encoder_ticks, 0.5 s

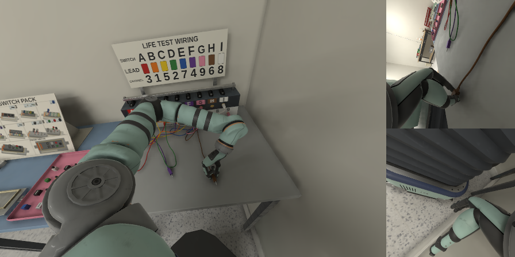R joints -16 13 -16 53 35 -22 -63, 57 -299 383, -21 -43 -88, 50 73 -47, 81, tips 13 -10 103, 18 89 104, 3 90 105. L joints 74 59 -75 110 -107 124 -18, 335 186 870, -21 -33 -92, 84 -54 0, 2, tips 13 -29 104, 14 -50 105, 5 -37 56. Torso joints 218. Base. Head 41 37. Camera 139 57 1346, 51 52 -68, 65 -76 -10
1868,2199,1864,2652,2451,1795,1329,81,13,-10,103,18,89,104,3,90,105,2891,2722,1190,3294,833,3454,1847,2,13,-29,104,14,-50,105,5,-37,56,218,0,0,2048,2512,2465

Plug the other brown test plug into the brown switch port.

1868,2199,1864,2652,2451,1795,1329,81,13,-10,103,18,89,104,3,90,105,2916,2798,1271,3294,922,3488,1912,0,14,-37,102,15,-41,102,5,-37,55,218,0,0,2048,2512,2466
